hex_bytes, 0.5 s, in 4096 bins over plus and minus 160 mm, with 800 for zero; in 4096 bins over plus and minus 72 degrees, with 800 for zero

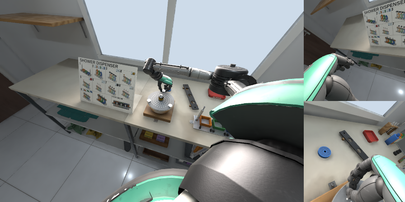R 88 442 526, 1 100 1, 95 -1 33, 14, tips 15 30 124, 23 57 125, 6 61 125, -10 40 63, -21 40 57. L -361 164 127, 0 100 0, 53 0 -85, 96, tips 15 12 123, 21 -106 124, 4 -106 125, -13 -107 122, -28 -104 102. Base. Head -32 45. Camera 555, 1 72 69, 100 -2 0

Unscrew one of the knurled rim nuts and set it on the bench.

7E87EC80B8117FD277FFC7F78477EA7F77E67F47F97E77F48027FD7CF7F380E7DB800800800800800800000800800800800800800800800800800800800800800800800800800800800
